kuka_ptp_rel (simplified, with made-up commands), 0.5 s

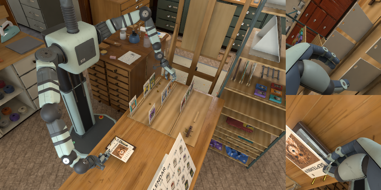R joints 70 39 35 38 -31 -66 74, 505 -282 72, -2 99 -10, -2 -10 -99, 0, tips 13 35 104, 21 44 105, 4 45 104, -8 32 49. L joints 125 45 -2 101 -6 19 -42, 527 405 160, 11 1 -99, -99 -9 -11, 32, tips 13 -17 104, 20 -62 105, 5 -61 105, -9 -34 55. Torso joints 821. Base. Camera 915 -620 1048, -37 61 -71, 83 55 4

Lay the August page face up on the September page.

R: PTP_REL {A1 11.98, A2 -0.55, A3 -16.80, A4 20.44, A5 -5.34, A6 15.92, A7 2.30}
R: GRIP(0.3)
L: PTP_REL {A1 -7.10, A2 -0.17, A3 3.23, A4 -4.44, A5 -1.62, A6 0.01, A7 0.10}
L: GRIP(16.9)
L: SET_thumb({thumb_x 0.2, thumb_y -4.8, thumb_z 0.0})
L: SET_index({index_x 0.0, index_y 6.1, index_z 0.0})
L: SET_middle({middle_x 0.0, middle_y 7.3, middle_z 0.0})
SET_torso({t1 1.3})
